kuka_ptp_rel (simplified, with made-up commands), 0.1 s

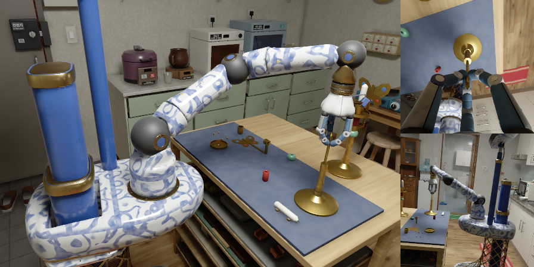R joints 158 -63 88 71 64 101 71, 567 -153 1022, -1 0 -100, -56 -83 0, 3, tips 0 -9 147, 9 5 146, -8 4 146. Torso joints 483. Base. Camera -70 -757 1410, 31 85 -43, 94 -34 2

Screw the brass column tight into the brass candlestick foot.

PTP_REL {A1 0.18, A2 -0.41, A3 -0.43, A4 -0.16, A5 0.62, A6 0.45, A7 11.51}
GRIP(0.0)
